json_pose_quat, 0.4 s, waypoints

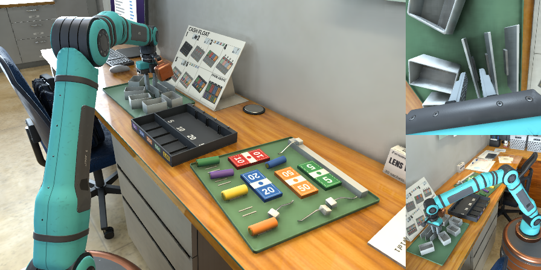R 501 741 45, 0 0 -100, 98 21 0, 26. Camera 198 -577 561, 34 80 -50, 92 -39 0
{"arm": {"position": [0.501, 0.741, 0.045], "rotation": [0.002, 0.628, 0.778, -0.001], "gripper": 0.026}}

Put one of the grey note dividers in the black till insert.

{"arm": {"position": [0.501, 0.741, 0.041], "rotation": [-0.002, 0.628, 0.778, -0.001], "gripper": 0.000}}
